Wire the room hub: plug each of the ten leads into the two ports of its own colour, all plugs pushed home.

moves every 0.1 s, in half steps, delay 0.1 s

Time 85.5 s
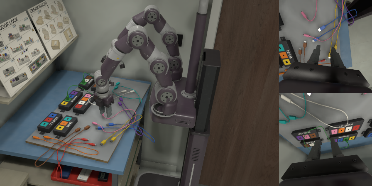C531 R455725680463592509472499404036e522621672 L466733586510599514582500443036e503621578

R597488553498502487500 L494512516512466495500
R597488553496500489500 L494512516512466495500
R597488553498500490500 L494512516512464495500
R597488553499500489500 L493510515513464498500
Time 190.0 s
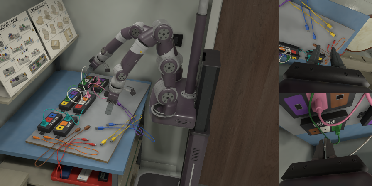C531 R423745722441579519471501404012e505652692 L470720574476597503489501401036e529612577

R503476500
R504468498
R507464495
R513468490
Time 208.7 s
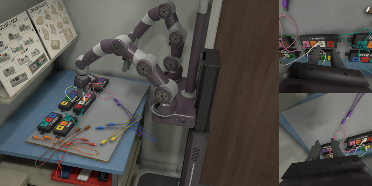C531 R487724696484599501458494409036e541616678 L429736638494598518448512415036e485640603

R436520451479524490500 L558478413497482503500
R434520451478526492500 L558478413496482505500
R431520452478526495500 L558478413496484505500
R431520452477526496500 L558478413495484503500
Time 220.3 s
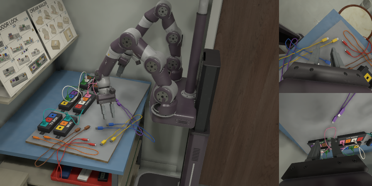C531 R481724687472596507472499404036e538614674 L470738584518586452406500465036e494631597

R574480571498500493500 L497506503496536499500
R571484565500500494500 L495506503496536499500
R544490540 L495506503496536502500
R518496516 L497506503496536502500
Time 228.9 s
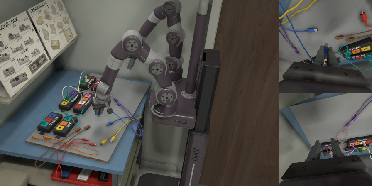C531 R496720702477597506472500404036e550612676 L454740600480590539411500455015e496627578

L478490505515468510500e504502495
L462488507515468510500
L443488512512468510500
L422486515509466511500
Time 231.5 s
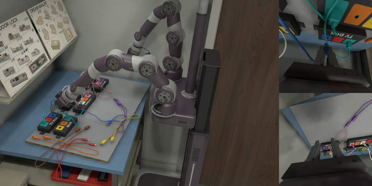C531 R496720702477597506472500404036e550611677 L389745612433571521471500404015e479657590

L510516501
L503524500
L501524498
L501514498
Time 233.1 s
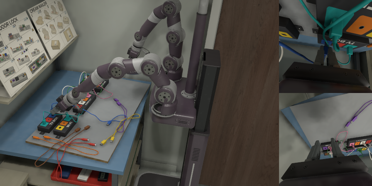C531 R496720702477597506472500404036e550611677 L389750613429568521472500404014e481667590

L500506500e499508502
L500506500e499508502
L500506500e499508502
Le497506503
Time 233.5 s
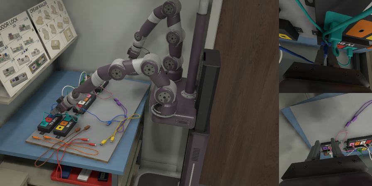C531 R496720702477597506472500404036e550612676 L388752613429568521472500404014e482669590

hold
hold
hold
L500510500
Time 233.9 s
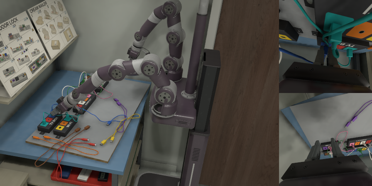C531 R496720702477597506472500404036e550612676 L388752613429568521472500404014e482669590

L503518500
L506526500500500497500
L510534498498500493500
L510538498
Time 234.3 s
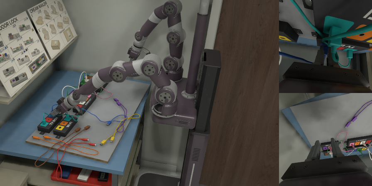C531 R496720702477597506472500404036e550612676 L388753613429567521472500404014e482671590

L513538498498500490500
hold
L510536498
L507528498498500493500
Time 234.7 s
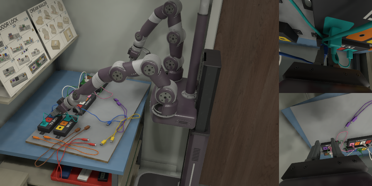C531 R496720702477597506472500404036e550612676 L388753613429567521472500404014e482672590

L506520500500500494500
L506518500
hold
hold
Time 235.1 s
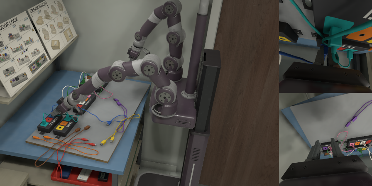C531 R496720702477597506472500404036e550612676 L388753613429568520472500404014e482671590

L503508500501500498510
L503500500500500500509
L510492495
L518484491
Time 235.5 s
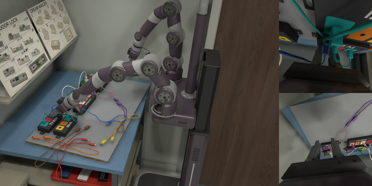C531 R496720702477597506472500404036e550612676 L389753613429567520472500404023e482671590

L525476492
L526474494502500501503
L524476494
L521480494
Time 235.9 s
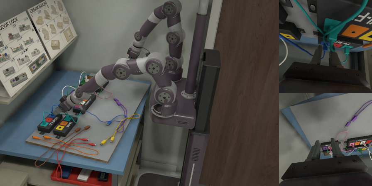C531 R496720702477597506472500404036e550612676 L393748611429567521472500404026e487667589

L514488496
L507496498
hold
hold
hold
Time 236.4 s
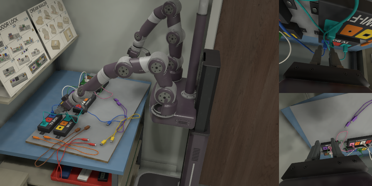C531 R496720702477597506472500404036e550612676 L396747611429567521472501404026e490664588

L486502504500500503500
L468508510500502506500
L461514512
L465518510500502503500
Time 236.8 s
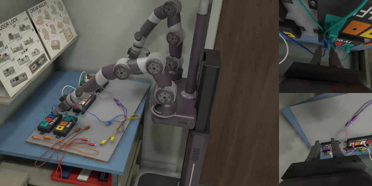C531 R496720702477597506472500404036e550612676 L391748612428566521472500404026e487667589

L479512506500502503500
L492504501
hold
L502498501
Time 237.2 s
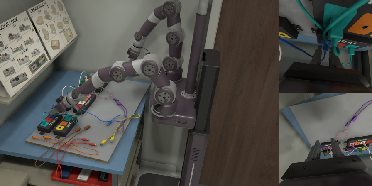C531 R496720702477597506472500404036e550612676 L387751613427565522471500404026e483671589

L502500501500500500473
L500500500
hold
hold
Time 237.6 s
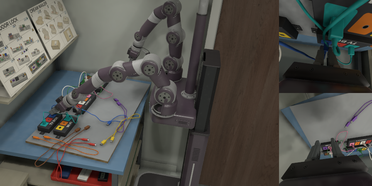C531 R496720702477597506472500404036e550612676 L387751613427565522471500404015e483671589

hold
hold
L502502501500500494500
L503506500498502490500
L507516498498502490500
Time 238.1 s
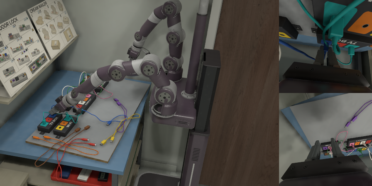C531 R496720702477597506472500404036e550612676 L386751613429567522471500404015e481670590

L511526499498500493500
L513532498498500493500
L515534497
hold
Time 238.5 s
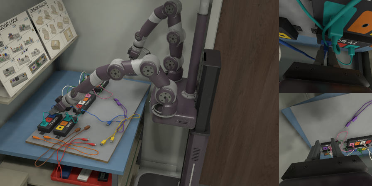C531 R496720702477597506472500404036e550612676 L386751613429567522470499405015e479669590

L513530498
L510522498
L507514498500500494500
L506512500
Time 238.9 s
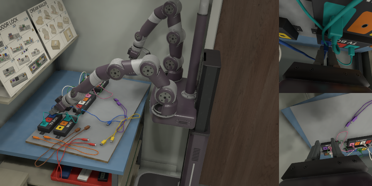C531 R496720702477597506472500404036e550612676 L387751613430568522470500405015e479668590

hold
hold
hold
R495508478496514492500 L504504498500500497510
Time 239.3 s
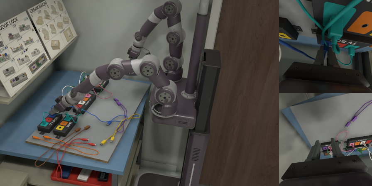C531 R496720702477597506472500404036e550612676 L387751613430568522470500405015e479668590

R492516457495528485500 L506498500500500500509
R492518448493530484500 L510484498
R494518448490530484500 L524472494
R494518448489532485500 L540446490
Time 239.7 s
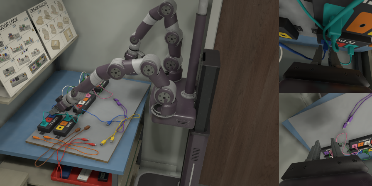C531 R494724693489599506454500411036e545613676 L388750613430568522470500405024e481667590

R493518447489532485500 L553422484
R494518445486530486500 L561416478498506496500
R493520447486530486500 L567424473496514489512
R489520446485530487500 L581446466495520485500
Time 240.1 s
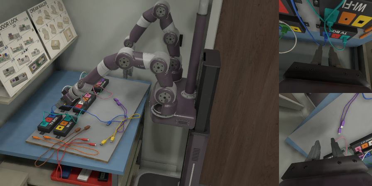C531 R492728682501600499435500424036e536615675 L399734609432569523467499406024e490651587

R487518444483530489500 L593470461493526481500
R490518444483530489500e480506499 L599482461491530479500e516422469
R490518444483532489500e464518496 L602488458490530478500
R490518444482532490500 L603490456487530478500
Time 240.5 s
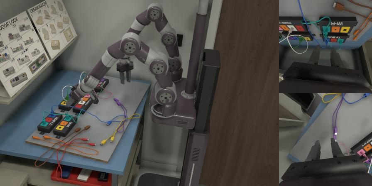C531 R490732670510599487419501442036e527619674 L419727600447579531449499414036e495631581

R489516446481530492500 L600490456486530480500
R487516444480530493500 L603490453486526480500
R487516444481532494500 L601488452486516480500
R486516446480532496500 L594490454487498481500
